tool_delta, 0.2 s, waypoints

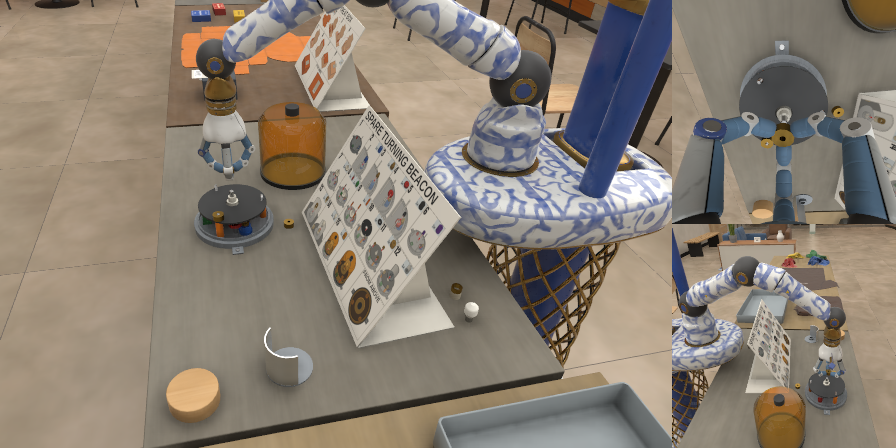R -211 593 960, 1 100 0, 95 -1 -32, 19, tips 0 -18 132, 15 8 132, -15 8 132. Base. Camera 722, 2 60 80, 100 -4 0

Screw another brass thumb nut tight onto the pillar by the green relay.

R515461516501500484486t500503499i496498498m505497497 B500500500
